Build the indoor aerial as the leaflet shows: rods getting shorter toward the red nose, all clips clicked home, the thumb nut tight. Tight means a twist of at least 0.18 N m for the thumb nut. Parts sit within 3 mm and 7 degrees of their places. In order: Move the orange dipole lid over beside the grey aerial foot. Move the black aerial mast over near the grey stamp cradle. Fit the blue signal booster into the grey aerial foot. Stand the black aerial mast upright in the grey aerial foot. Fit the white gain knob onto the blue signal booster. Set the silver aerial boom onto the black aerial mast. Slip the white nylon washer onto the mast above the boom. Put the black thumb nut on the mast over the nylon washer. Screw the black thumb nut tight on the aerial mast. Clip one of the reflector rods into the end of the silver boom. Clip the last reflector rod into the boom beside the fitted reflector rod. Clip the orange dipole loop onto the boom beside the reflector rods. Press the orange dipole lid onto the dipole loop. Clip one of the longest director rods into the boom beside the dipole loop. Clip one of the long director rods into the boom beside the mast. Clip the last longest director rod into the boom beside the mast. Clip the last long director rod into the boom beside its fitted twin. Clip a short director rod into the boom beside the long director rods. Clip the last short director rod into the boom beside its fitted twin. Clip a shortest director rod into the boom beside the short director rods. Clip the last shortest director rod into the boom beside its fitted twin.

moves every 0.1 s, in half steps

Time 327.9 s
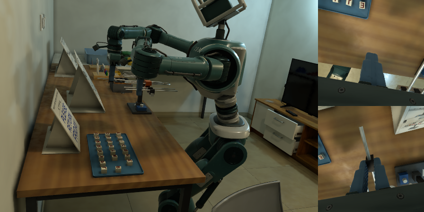C518 R452580582496600499474500597013e496527641 L488586546500600500472500596000e494540470

R518488611499500504500 L513476600
R519494613499500504500 L513476602
R521498613499500504500e548500599 L513476602502502499500
R521498613e554500592 L513476602
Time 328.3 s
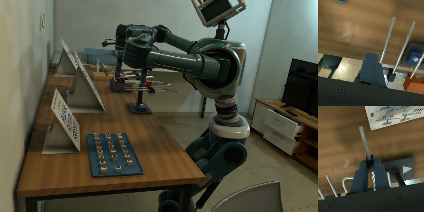C518 R457579606491600498474500597013e505527664 L490581568500600500474500597000e485536491

R521498613499502502500e561502588 L513476602
R521498613499502504500 L513478600
R519498613499500504500 L511478601500502500500
R519498613499500504500 L511478595
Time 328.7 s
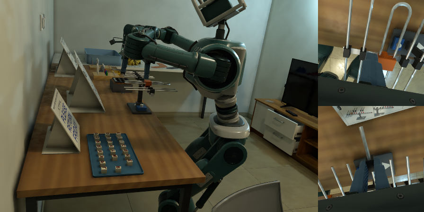C518 R461579627489599497475500597013e519528681 L492577586500600499474501597000e483532513

R520498611499500504500 L510482576
R520498611499500504500 L508486554e509486552
R520498611499500504500 L504494528e505490526
R519498613 Le502496506
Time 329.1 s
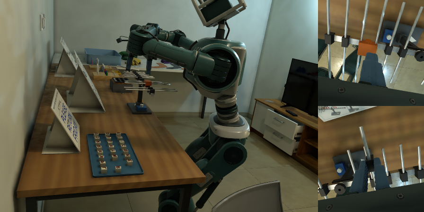C518 R466578653485599496474500597013e534532694 L494574599500600499475501597000e484529525

R521498613499502504500 L498500501
R521498613499502504500
R520500611499500504500
R519504607499500504500
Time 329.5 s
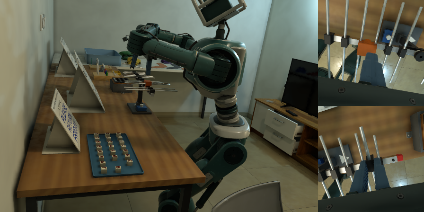C518 R470578677482598495475501597013e549537700 L494574599500600500475500597000e484529525

R515510585
R509514560501500504500
R505512530
hold
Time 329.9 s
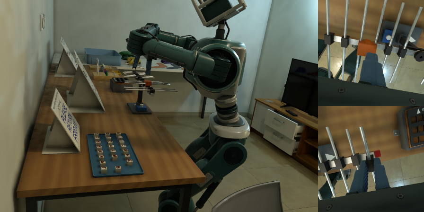C518 R472581688479598495475500597013e556539702 L494574599500600500475500597000e484529525

hold
hold
hold
R498512499 L503510495500498500500
R497522497498500501500 L505518490500496500500
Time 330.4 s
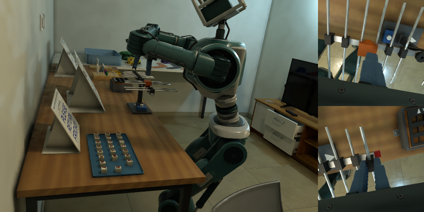C518 R472582687479598495475500597013e556539702 L494575598500600500474500597000e484530525

R499526496 L505524490500496500500
R499524498 L502522493502496499500
R500518500 L501522496
R498514501 L501520498
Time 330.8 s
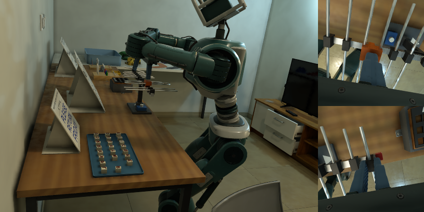C518 R472586687479598494475500597013e556540702 L495580597500600500472500596000e483532523

R496508499 L502514499
R493504498499500498500e491488496 L500508500
R495502497500500494500e484488496
R496500499503500489500 L500502500
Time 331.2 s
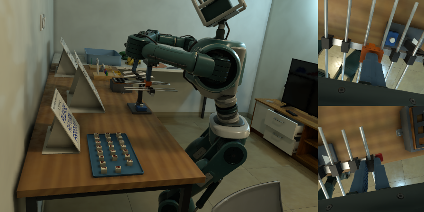C518 R471587687482598495475501597013e554539701 L495581597500600501472499596000e483533523

R496504499506500484500 L500502500
R496506499505500482500
R498508499505500482500
R500510500505500482500
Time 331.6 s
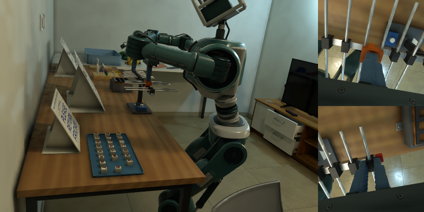C518 R471588687496600498475501597013e547537699 L495581597500600500472499596000e483533523

R500508500505500488500
hold
hold
R500512500 L500506500
R500518500 L500508500
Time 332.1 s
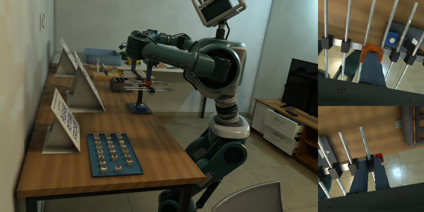C518 R471589687499600500475500597013e544537698 L495581597499600501472499596000e483533523

R500524500 L500512500
R500530500 L500516500498500499500
R501532502
R500534500 L500518500
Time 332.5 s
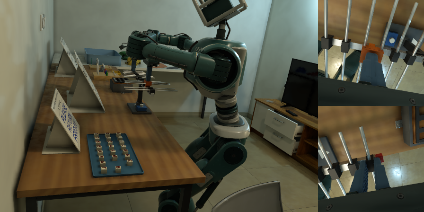C518 R471589687498600500475500597013e544537698 L495581597499600501472499596000e483533523

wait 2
R500526500 L500514500
R500516500 L500510500
R500510500 L500506500
R500504500 L499502498
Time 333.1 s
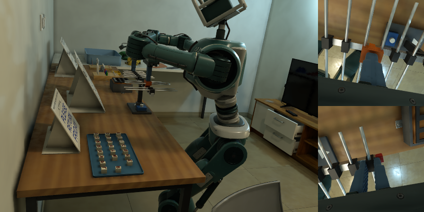C518 R471589687499600500475500597013e544537698 L495581597499600500472500596000e483534523

hold
R500502500
L500502500
hold
R500504500499500498510
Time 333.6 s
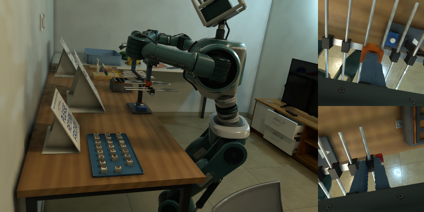C518 R471589687499600499475500597013e544537699 L495581597500600500472500596000e483534523

hold
hold
hold
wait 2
R501480502 L505478503
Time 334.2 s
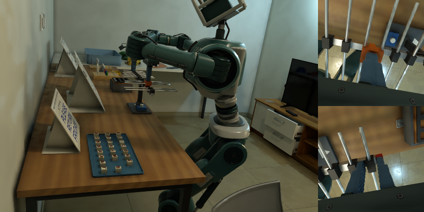C518 R471589687500600499475501597023e544537698 L495581597500600500472500596000e483533523

R505458503500500500527 L514454504500500500540
R521436506 L541438513500500500540
R539426512 L564436519500500500540e515454531
R553424516 L566444518500500500538
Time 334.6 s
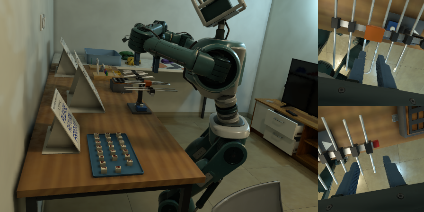C518 R475577688500600499475501597044e547535699 L502570599500600500472500596021e485527527

R555430517 L550460513
R546444514 L525480507
R532460511
R516480506 L500500500
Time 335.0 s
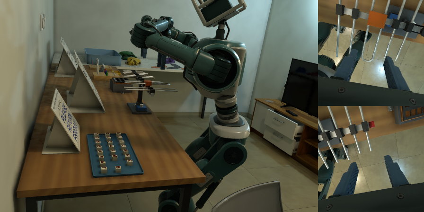C518 R485565691499600499475501597050e554535701 L509565601500600500472500596050e487523530

hold
hold
hold
hold
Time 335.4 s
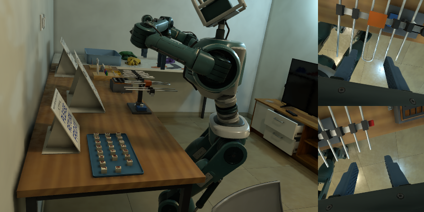C518 R485565691500600499475501597050e554535701 L509565601500600500472500596050e487523530

hold
hold
hold
hold
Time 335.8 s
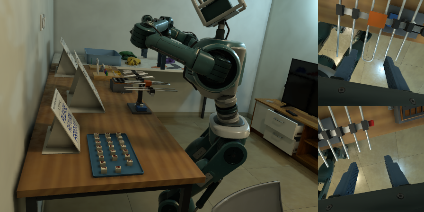C518 R485565691500600499475501597050e554535701 L509565601500600500472500596050e487523530

done
